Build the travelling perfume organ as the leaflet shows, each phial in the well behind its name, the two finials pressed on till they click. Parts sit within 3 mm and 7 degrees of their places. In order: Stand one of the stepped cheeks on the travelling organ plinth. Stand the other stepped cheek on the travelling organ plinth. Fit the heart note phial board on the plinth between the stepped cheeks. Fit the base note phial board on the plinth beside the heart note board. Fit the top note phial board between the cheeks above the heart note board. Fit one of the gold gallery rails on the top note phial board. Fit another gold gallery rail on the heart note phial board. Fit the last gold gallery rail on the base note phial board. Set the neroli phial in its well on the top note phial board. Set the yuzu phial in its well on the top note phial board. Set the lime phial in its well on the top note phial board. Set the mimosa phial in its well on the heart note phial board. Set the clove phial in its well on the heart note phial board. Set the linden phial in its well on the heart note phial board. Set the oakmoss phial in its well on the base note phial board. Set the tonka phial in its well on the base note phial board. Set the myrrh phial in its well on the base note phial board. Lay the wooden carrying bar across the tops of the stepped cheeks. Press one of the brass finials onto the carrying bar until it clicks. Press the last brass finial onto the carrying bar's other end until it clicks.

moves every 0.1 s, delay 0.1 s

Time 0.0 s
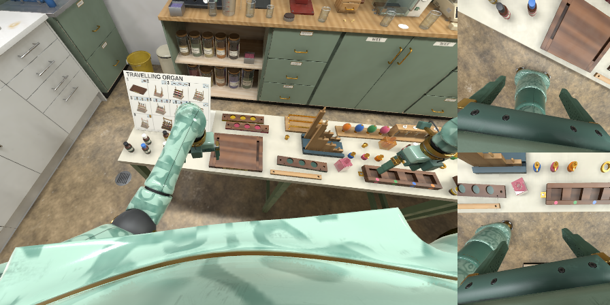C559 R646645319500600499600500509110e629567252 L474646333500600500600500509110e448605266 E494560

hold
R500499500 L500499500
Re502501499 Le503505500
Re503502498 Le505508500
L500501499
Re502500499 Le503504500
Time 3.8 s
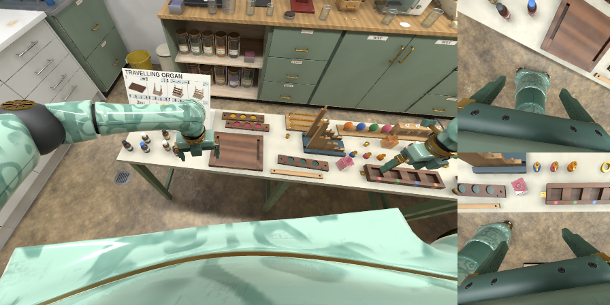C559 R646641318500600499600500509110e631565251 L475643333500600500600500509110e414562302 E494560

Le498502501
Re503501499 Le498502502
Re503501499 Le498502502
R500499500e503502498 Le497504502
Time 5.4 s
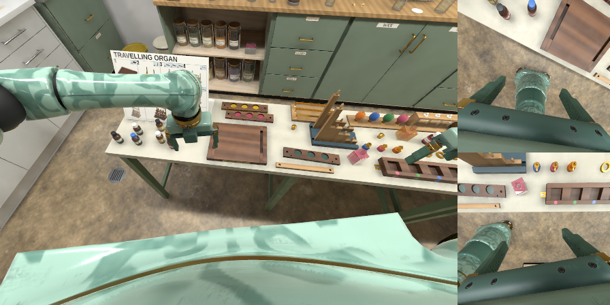C559 R646617315500600499600500509110e635552244 L475618329500600500600500509110e409546304 E494560

Re500518499 Le497507504
Re500518499 Le497507504
Re500518500 Le497506504
R501499499e500517500 L500499500e498506504
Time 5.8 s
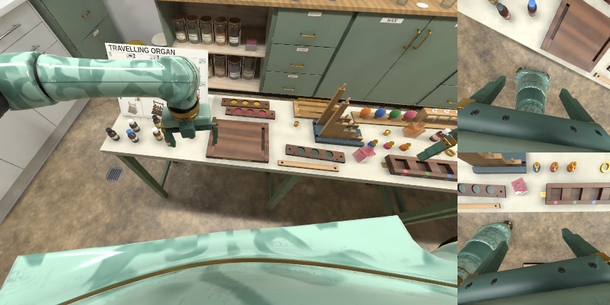C559 R646609313500600500600500509110e635551242 L475610327500600500600500509110e408541303 E494560

Re500516501 Le498506504
Re500516501 Le498506504
Re500516501 Le498507504
Re500516502 Le498507504
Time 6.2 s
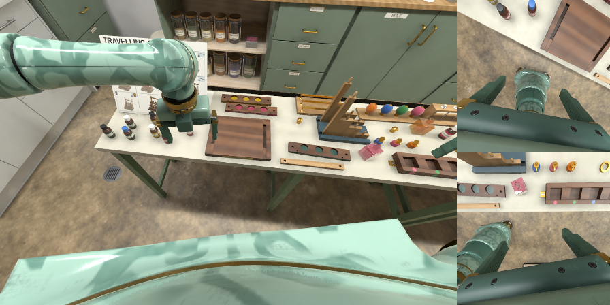C559 R647600311500600500600500509110e635551239 L475601325500600500600500509110e407535303 E494560

Re500516502 Le498506504
R500500499e500515502 Le498506504
Re500515503 Le498506504
R500500500e500515503 L500500500e498506504
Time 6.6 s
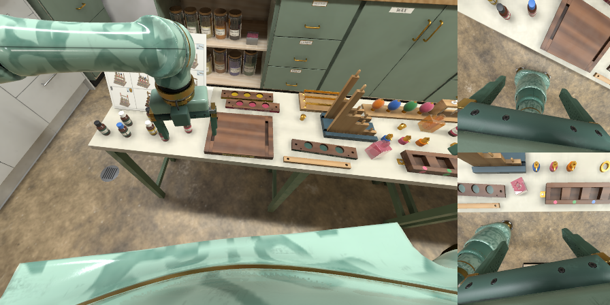C559 R647592308500600500600500509110e636549238 L475593322500600500600500509110e406529302 E494560

Re500515504 Le499507504
Re500514504 Le499507504
R500500499e500513504 Le499505504
Re500514504 Le499506504
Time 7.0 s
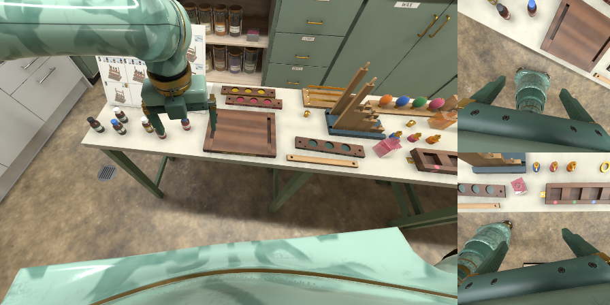C559 R647583305500600500600500509110e636547236 L476584319500600500600500509110e406524300 E494560

Re500514505 Le499507504
Re500511505 Le499506503
R500500500e500508504 L500500500e500505503
Re500506503 Le499504502
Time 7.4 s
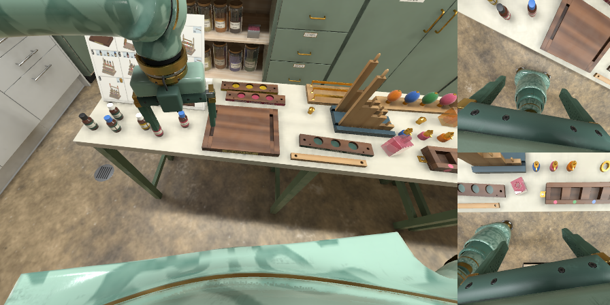C559 R648575302500600499600500509110e637545234 L476576316500600500600500509110e406518298 E494560

Re500506503 Le499504502
Re500505502 Le499502501
Re500505502 Le499503501
Re500503501 L500501500e499502501
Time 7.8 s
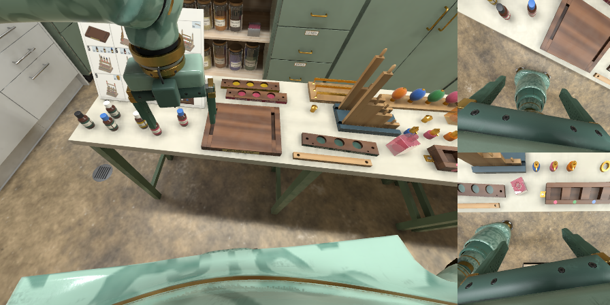C559 R648571300500600499600500509110e637543234 L476572314500600500600500509110e406516297 E494560

R500501499
hold
hold
hold
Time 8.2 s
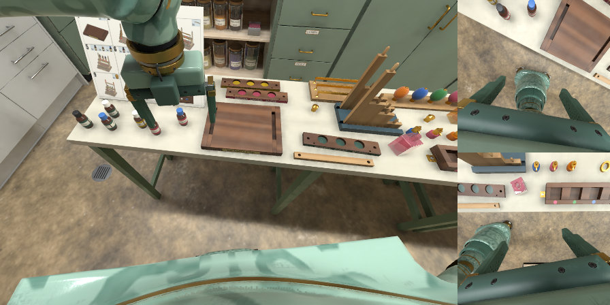C559 R648570299500600499600500509110e637543233 L476571314500600500600500509110e406514297 E494560

hold
hold
E503494
E512478
E522462
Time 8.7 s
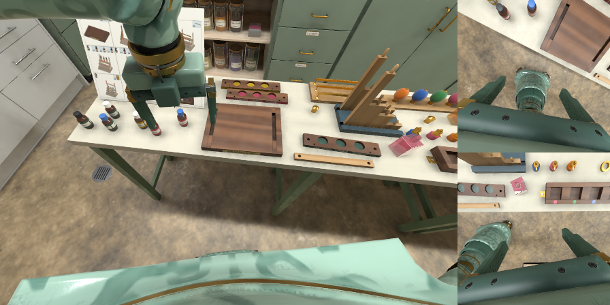C558 R648570298500600499600500508110e637543232 L477571314500600500600500508110e406515297 E495559

E524459
hold
hold
hold
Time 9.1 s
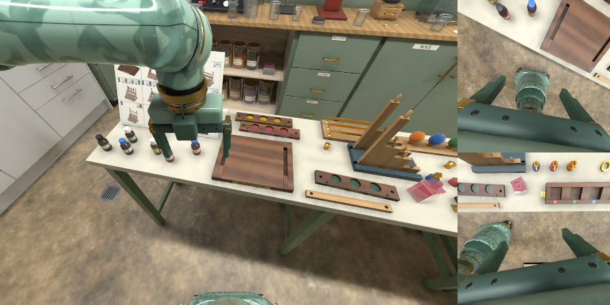C550 R653572283500600499600500500110e636545218 L483574313500600500600500500110e412517303 E500550

hold
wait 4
R499500500
R498502501500499500500
R498504503500498501500
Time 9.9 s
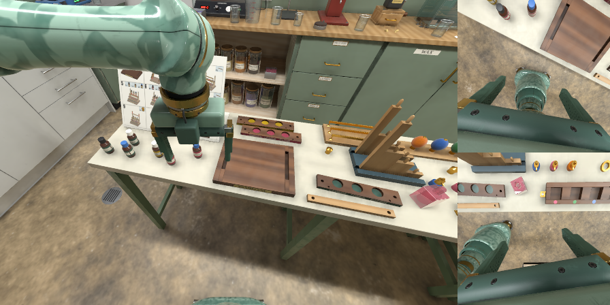C549 R653573282500600499600500499110e636545217 L484574313500600500600500499110e412517303 E500550

R497505504500496503500e500506504
R496507505501495503500
R495509507501494504500
R493510508501493504500e500506507
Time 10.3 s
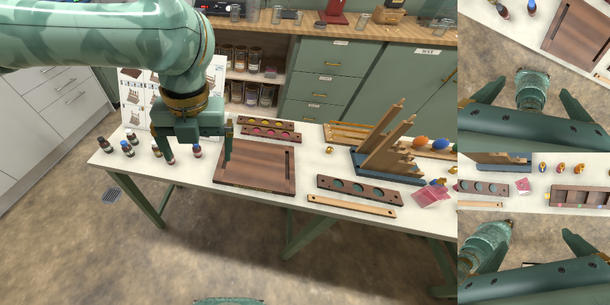C549 R652575284496600500600504505110e636546218 L484573313500600500600500499110e412517303 E500550

R492511509501492505500e500508509
R491511511501491505500e499511509
R490512513502490505500e500509512
R489512514502489505500e500507512
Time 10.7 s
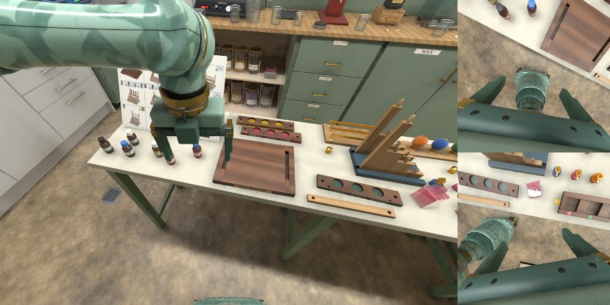C549 R648580289489599500598511518110e636550222 L484573313500600500600500499110e412517303 E500550

R488512515502488505500e499509512
R488510517503487505500e499508515
R487510519503486505500e499507516
R486509520503486504500e499505516
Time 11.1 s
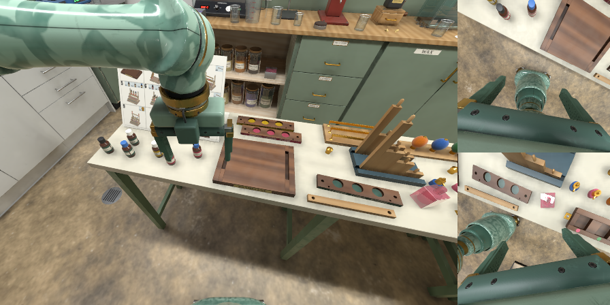C549 R643585296481598500592517536110e636553228 L484573313500600500600500499110e412517303 E500550

R486508520504485504500e499504517
R487506520504485503500e499502518 L499499499
R487504520504485502500e498503517
R488502520504485502500e498501517
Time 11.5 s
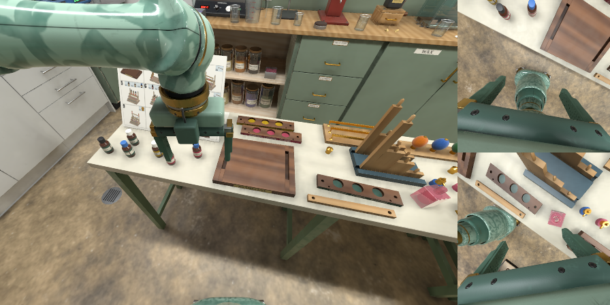C549 R638589304476597500580520557110e635554235 L484573313500600500600500499110e412517303 E500550

R489502520504485502500e498499517
R491500519504485500500e499495517
R493498518504485499500e499493515
R494497517505486499500e499492514
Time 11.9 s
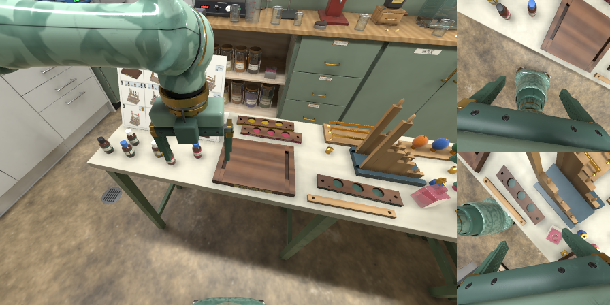C549 R634589312475597499567518572110e635553243 L484573313500600500600500499110e412517303 E500550

R496496516505487499500e499492513
R498495514504487498500e499491512
R500494512503488498500e499489510
R502494511503489498500e499489508
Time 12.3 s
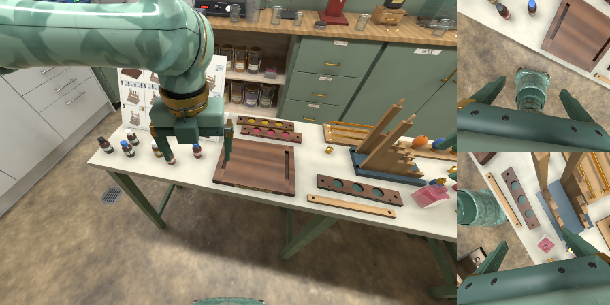C549 R632588319477597500548512587110e634550249 L484573313500600500600500499110e412517303 E500550

R504494509504490497500e500489507
R505494508504491497500e500491505
R505493507503492497500e500490504
R505493506502493497500e500489504
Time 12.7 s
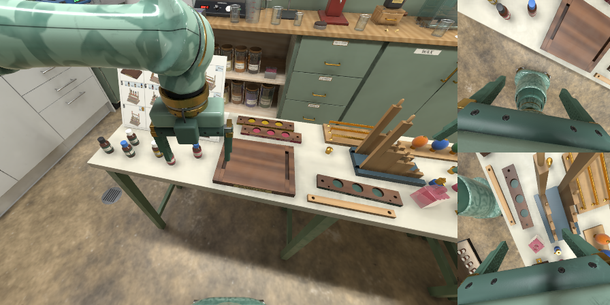C549 R634586324480598501535506593110e634546252 L484573313500600500600500499110e412517303 E500550

R506493504502494497500e500491503
R506494503502495497500e500493501
R506495502502496498500e500494501
R505496502501496498500e500493501
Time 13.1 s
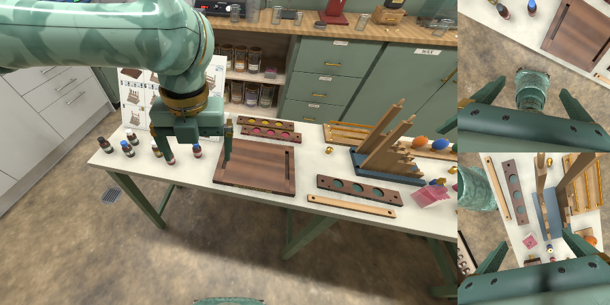C549 R637583325485599502527502596110e634541254 L484573313500600500600500499110e412517303 E500550

R504497502501497498500
R503497501501498499500
hold
R500499500500499500500
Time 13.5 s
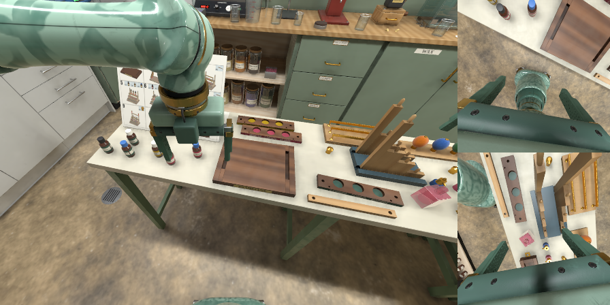C549 R639582326486599503523500597110e634539254 L484573312500600500600500499110e412517303 E500550

R500499500
hold
hold
hold
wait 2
